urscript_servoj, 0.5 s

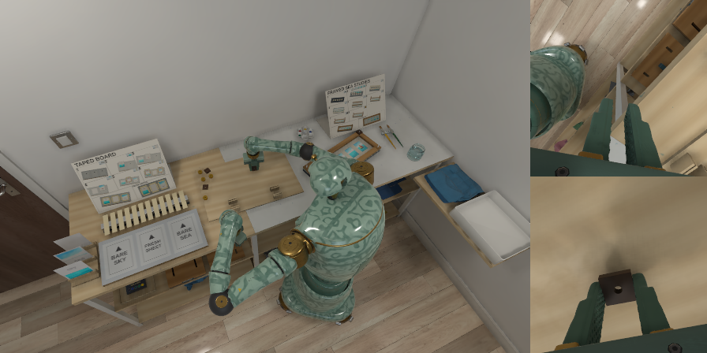R joints 84 7 -63 56 104 -123 -57, 625 -78 45, 0 0 -100, -62 -79 0, 29. L joints 81 82 -56 139 142 -126 13, 343 328 146, 0 0 -100, 100 2 0, 14. Torso joints 247. Base. Camera -114 608 1382, 40 -42 -82, -74 -68 -1
servoj([1.4637, 0.1195, -1.0994, 0.9790, 1.8073, -2.1466, -0.9910]) # right
rq_move(188) # right
servoj([1.4186, 1.4285, -0.9821, 2.4203, 2.4871, -2.2005, 0.2192]) # left
rq_move(223) # left
set_torso([0.247])
set_base([0.000, 0.000, 0.0000])

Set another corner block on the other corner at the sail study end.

servoj([1.4266, 0.6255, -1.1462, 1.6451, 2.1123, -2.2534, -0.5269]) # right
rq_move(253) # right
servoj([1.4192, 1.4277, -0.9824, 2.4214, 2.4876, -2.2017, 0.2220]) # left
set_base([0.000, 0.000, -0.0002])
